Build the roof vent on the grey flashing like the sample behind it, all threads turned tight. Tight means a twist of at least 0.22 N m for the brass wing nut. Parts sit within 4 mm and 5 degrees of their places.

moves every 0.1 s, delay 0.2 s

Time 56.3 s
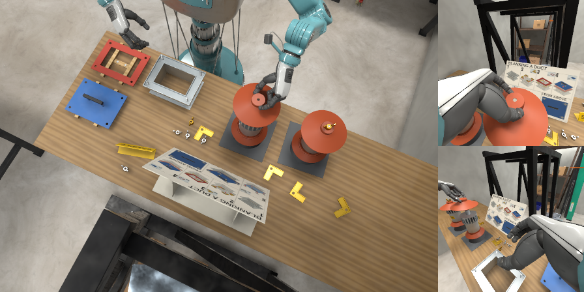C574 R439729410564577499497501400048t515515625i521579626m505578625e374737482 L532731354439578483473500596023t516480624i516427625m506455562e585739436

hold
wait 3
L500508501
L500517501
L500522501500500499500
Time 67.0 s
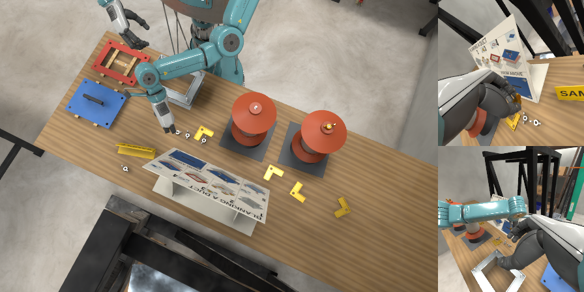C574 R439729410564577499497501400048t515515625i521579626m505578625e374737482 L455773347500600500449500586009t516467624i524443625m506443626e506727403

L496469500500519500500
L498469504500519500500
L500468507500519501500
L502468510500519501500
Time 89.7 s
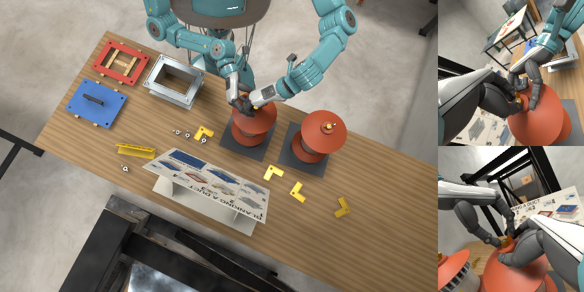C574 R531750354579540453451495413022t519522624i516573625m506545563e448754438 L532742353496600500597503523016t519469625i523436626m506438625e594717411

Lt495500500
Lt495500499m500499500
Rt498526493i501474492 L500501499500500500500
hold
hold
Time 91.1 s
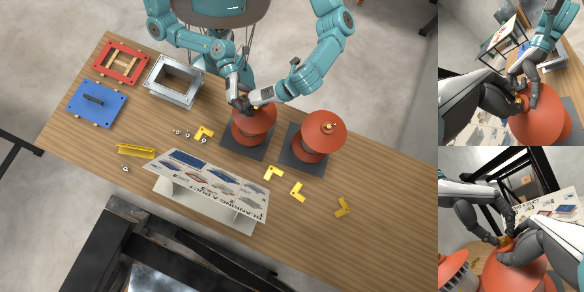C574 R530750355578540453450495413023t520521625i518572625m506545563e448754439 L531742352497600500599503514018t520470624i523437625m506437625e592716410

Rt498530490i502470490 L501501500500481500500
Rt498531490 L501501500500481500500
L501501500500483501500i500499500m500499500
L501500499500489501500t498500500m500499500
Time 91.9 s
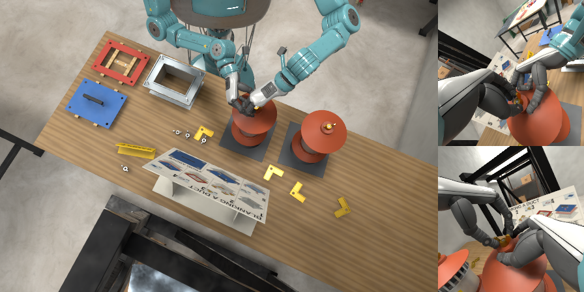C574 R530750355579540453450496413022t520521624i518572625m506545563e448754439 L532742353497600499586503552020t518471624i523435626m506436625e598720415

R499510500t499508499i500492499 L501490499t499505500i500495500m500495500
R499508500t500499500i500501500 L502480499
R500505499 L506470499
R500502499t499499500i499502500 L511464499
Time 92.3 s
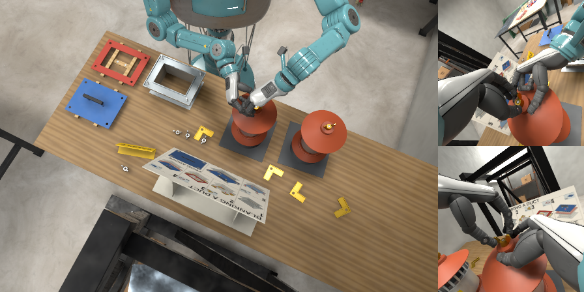C574 R530750355579540453450496413022t520521624i518573625m506545563e448754439 L532742353497600499586503551024t516472624i523434626m506434625e598719414

R500500500t499498500e497497496 L519458498
R499496500t498493500i499506500m500500502e495496492 L525454498
R498490500t495488500i498512500m500499506e492494489 L528453499
R496484503t495491500i498510500e492495490 L527455499500500499500
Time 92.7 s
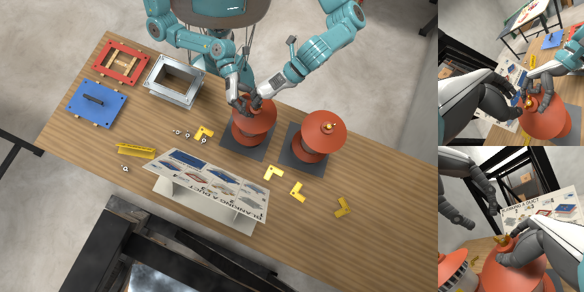C574 R530750355578542454450497413026t521518625i518575626m506545563e448754438 L537726353497600499586503551030t515476624i523430626m506431625e600712412

R486480509t496496500i498504500m500500506e486498497 L522463499
R476478514t498506500i499497500m500500507e480501502 L515475500
R471472513t499512500i499491500e477499500 L507487500
R471466510t499512500i499489500m500500503e479496494
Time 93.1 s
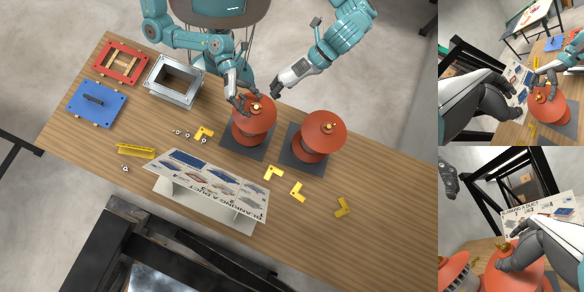C574 R529746355578542454450497413041t517509625i516586626m506544568e444752435 L547709352497600499586503552030t515476624i523430626m506431625e603701411

R472460505t500510500i500489500e481490487
R473456502t500502499i500496499e477480477
R474454501t501513497i502486497m500500498e478476475
R475457501t500502500i500496500m500499500e483478479
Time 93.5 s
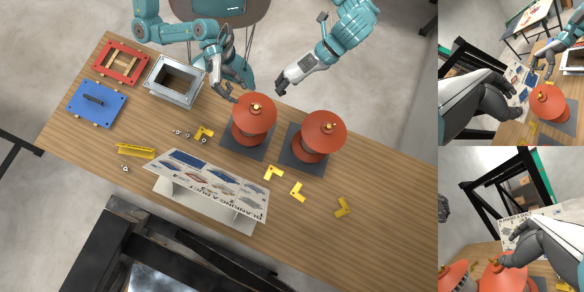C574 R515730360578542454450497413023t515521625i515575626m506544574e435751432 L550704352497600499586503551030t515476624i523430626m506431625e603699411

R480466501t501508498i501490498m500500499
R486476500t500496501i499503501m500500501
R493487500
Rt499496501
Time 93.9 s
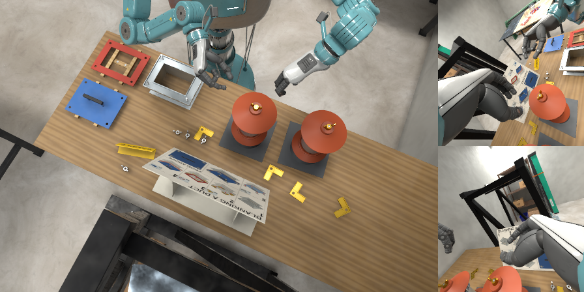C574 R505713361578542454451497413012t516527624i516566625m506543574e428742423 L550704352497600499586503552030t515476624i523430626m506431625e603699411

hold
hold
hold
hold
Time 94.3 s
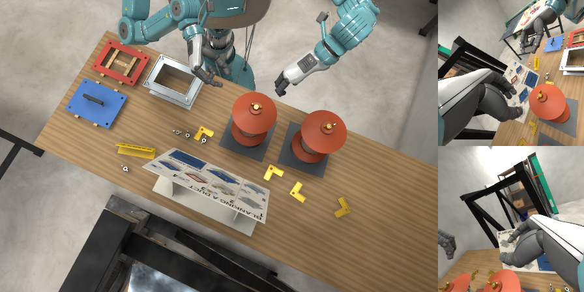C574 R503709361578542454451497413016t515525624i515569625m506543574e428740422 L550704352497600499586503552030t515476624i523430626m506431625e603699411

hold
hold
hold
hold
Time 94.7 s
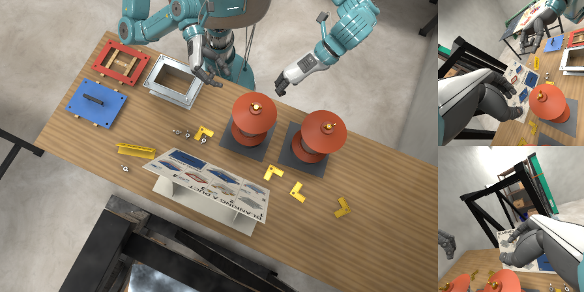C574 R503709361578542454450497413016t515525624i515569625m506543574e428740422 L550704352497600499586503552030t515476624i523430626m506431625e603699411

hold
hold
hold
hold
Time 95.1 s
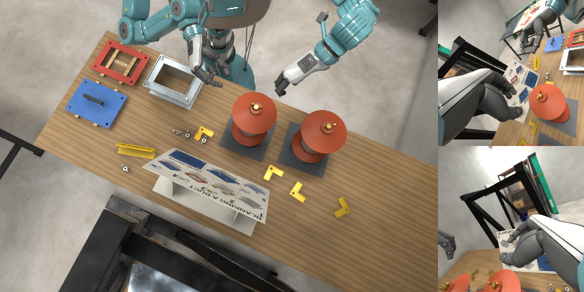C574 R503709361578542454450497413016t515525624i515569625m506543574e428740422 L550704352497600499586503552030t515476624i523430626m506431625e603699411

done
